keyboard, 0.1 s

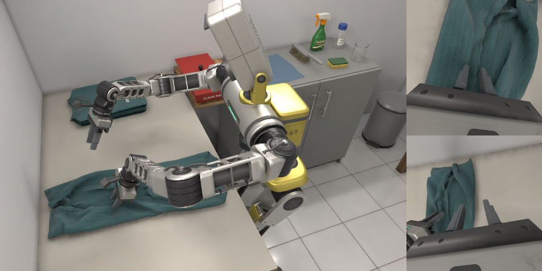R -418 823 852, -38 84 -38, -52 14 84, 41. L -319 942 680, -49 87 -4, -33 -14 93, 25. Base. Camera 1748, -1 68 73, 100 1 0

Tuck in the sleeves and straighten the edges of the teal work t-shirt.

L> r6 s1 z4
